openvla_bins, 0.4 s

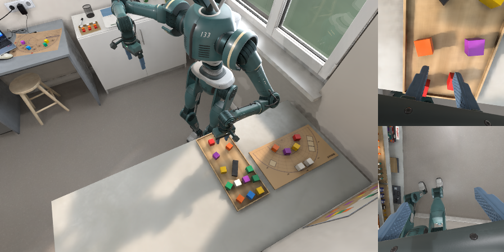R -285 -348 1072, 3 55 83, -71 -57 40, 110. L 184 79 1103, 4 55 83, -92 33 -18, 42. Base. Camera 1050, -3 -55 -83

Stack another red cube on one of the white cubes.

128 128 128 128 128 128 255 92 126 147 128 129 129 97 128 128 128
